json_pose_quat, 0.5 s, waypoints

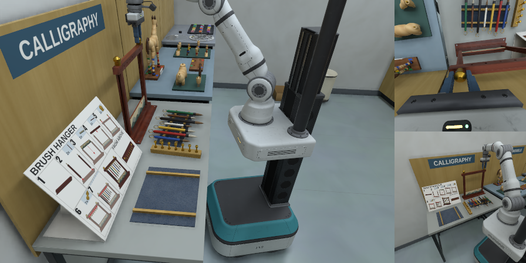R 590 -313 381, 0 0 -100, 26 97 0, 29. Base. Camera 507 957 687, -14 -82 -56, -99 16 2
{"arm": {"position": [0.590, -0.313, 0.381], "rotation": [0.000, 0.129, 0.992, 0.000], "gripper": 0.029}, "base": [0.000, 0.000, 0.000]}

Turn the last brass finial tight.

{"arm": {"position": [0.590, -0.313, 0.383], "rotation": [0.000, 0.133, 0.991, 0.000], "gripper": 0.044}}
